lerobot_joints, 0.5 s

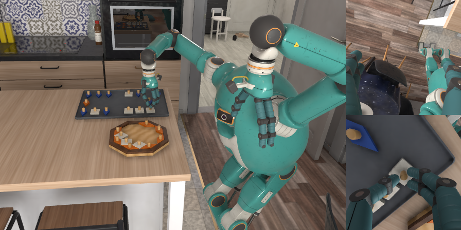R joints 112 99 -78 128 108 -84 -70, 390 -291 44, -3 4 -100, -55 83 5, 12, tips 0 -15 145, 12 14 147, -12 13 147. L joints 46 141 -2 88 140 -109 100, 336 425 321, 0 0 -100, 0 -100 0, 126, tips 0 75 145, 12 -74 147, -12 -74 147. Torso joints 396. Base. Camera 752 968 702, -31 -82 -48, -94 34 3
{"right_j1.pos": 111.5, "right_j2.pos": 98.6, "right_j3.pos": -77.6, "right_j4.pos": 127.6, "right_j5.pos": 107.7, "right_j6.pos": -84.3, "right_j7.pos": -69.9, "right_grip.pos": 9, "right_thumb_x.pos": 0.0, "right_thumb_y.pos": -15.0, "right_thumb_z.pos": 145.3, "right_index_x.pos": 11.5, "right_index_y.pos": 14.0, "right_index_z.pos": 146.6, "right_middle_x.pos": -11.5, "right_middle_y.pos": 13.4, "right_middle_z.pos": 146.9, "left_j1.pos": 46.4, "left_j2.pos": 141.1, "left_j3.pos": -2.3, "left_j4.pos": 88.4, "left_j5.pos": 139.5, "left_j6.pos": -109.4, "left_j7.pos": 100.2, "left_grip.pos": 100, "left_thumb_x.pos": 0.0, "left_thumb_y.pos": 75.1, "left_thumb_z.pos": 145.4, "left_index_x.pos": 11.5, "left_index_y.pos": -74.0, "left_index_z.pos": 146.5, "left_middle_x.pos": -11.5, "left_middle_y.pos": -74.1, "left_middle_z.pos": 146.5, "t1.pos": 396.0, "forward.pos": 0.0, "left.pos": 0.0, "turn_left.pos": 0.0}

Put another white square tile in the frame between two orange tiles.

{"right_j1.pos": 110.5, "right_j2.pos": 98.5, "right_j3.pos": -78.0, "right_j4.pos": 128.0, "right_j5.pos": 106.7, "right_j6.pos": -83.2, "right_j7.pos": -69.8, "right_grip.pos": 1, "right_thumb_x.pos": 0.0, "right_thumb_y.pos": -9.1, "right_thumb_z.pos": 145.0, "right_index_x.pos": 11.5, "right_index_y.pos": 9.6, "right_index_z.pos": 146.7, "right_middle_x.pos": -11.5, "right_middle_y.pos": 7.8, "right_middle_z.pos": 146.3, "left_j1.pos": 46.4, "left_j2.pos": 141.1, "left_j3.pos": -2.3, "left_j4.pos": 88.4, "left_j5.pos": 139.5, "left_j6.pos": -109.4, "left_j7.pos": 100.2, "left_grip.pos": 100, "left_thumb_x.pos": 0.0, "left_thumb_y.pos": 75.1, "left_thumb_z.pos": 145.4, "left_index_x.pos": 11.5, "left_index_y.pos": -74.0, "left_index_z.pos": 146.5, "left_middle_x.pos": -11.5, "left_middle_y.pos": -74.1, "left_middle_z.pos": 146.5, "t1.pos": 396.1, "forward.pos": -0.1, "left.pos": -0.2, "turn_left.pos": 0.0}
